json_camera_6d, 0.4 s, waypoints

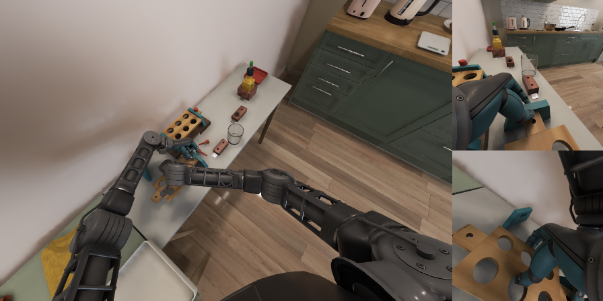R -267 119 743, 0 42 91, -78 -57 26, 65, tips 16 6 125, 24 86 126, 7 86 125, -10 43 56. L -159 24 776, 45 67 59, -63 70 -32, 4, tips 15 -34 124, 15 -61 125, 7 -45 62, -10 -43 55. Base. Camera 1655, 0 -43 -90
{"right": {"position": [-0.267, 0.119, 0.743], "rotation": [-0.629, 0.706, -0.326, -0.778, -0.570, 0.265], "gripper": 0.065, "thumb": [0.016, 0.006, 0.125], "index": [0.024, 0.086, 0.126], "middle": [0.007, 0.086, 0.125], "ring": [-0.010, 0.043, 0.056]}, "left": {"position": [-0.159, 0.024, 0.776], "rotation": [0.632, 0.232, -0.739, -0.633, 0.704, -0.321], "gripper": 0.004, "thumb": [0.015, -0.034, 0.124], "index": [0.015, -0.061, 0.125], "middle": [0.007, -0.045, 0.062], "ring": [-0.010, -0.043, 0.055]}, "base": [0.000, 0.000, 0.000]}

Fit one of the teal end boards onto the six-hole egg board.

{"right": {"position": [-0.262, 0.112, 0.745], "rotation": [-0.628, 0.707, -0.325, -0.778, -0.570, 0.265], "gripper": 0.050, "thumb": [0.014, 0.026, 0.123], "index": [0.023, 0.077, 0.125], "middle": [0.007, 0.075, 0.123], "ring": [-0.011, 0.042, 0.057]}, "left": {"position": [-0.158, 0.024, 0.777], "rotation": [0.644, 0.217, -0.734, -0.633, 0.690, -0.352], "gripper": 0.000, "thumb": [0.017, -0.052, 0.118], "index": [0.018, -0.043, 0.118], "middle": [0.007, -0.045, 0.062], "ring": [-0.010, -0.043, 0.055]}, "base": [0.000, 0.000, 0.000]}
